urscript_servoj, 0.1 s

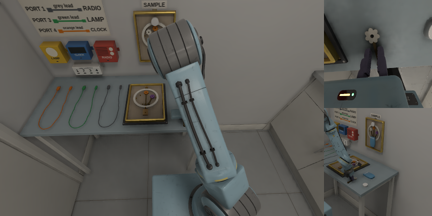R joints -35 39 -35 137 -57 -24 -102, 462 42 21, 31 1 -95, 5 -100 1, 15. Torso joints 489. Camera 16 181 670, 62 -3 -78, -5 -100 0
servoj([-0.6064, 0.6774, -0.6028, 2.3953, -1.0024, -0.4120, -1.7842])
rq_move(202)
set_torso([0.489])

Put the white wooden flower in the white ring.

servoj([-0.6107, 0.6974, -0.6090, 2.3927, -0.9721, -0.4312, -1.7981])
